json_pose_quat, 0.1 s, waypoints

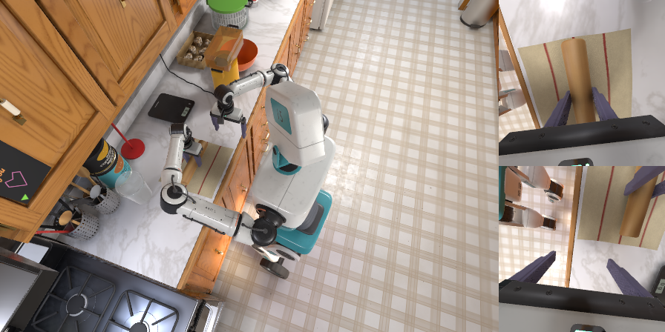R 418 -156 98, 0 0 -100, 99 14 0, 128. L 512 44 41, -1 1 -100, 99 14 0, 49. Base. Camera -51 427 1173, 25 -38 -89, -88 -47 -4
{"right": {"position": [0.418, -0.156, 0.098], "rotation": [0.001, 0.654, 0.757, -0.001], "gripper": 0.128}, "left": {"position": [0.512, 0.044, 0.041], "rotation": [0.004, -0.655, -0.756, 0.000], "gripper": 0.049}, "base": [0.000, 0.000, 0.000]}

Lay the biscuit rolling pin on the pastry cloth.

{"left": {"position": [0.514, 0.037, 0.037], "rotation": [0.002, -0.652, -0.758, 0.000], "gripper": 0.032}}
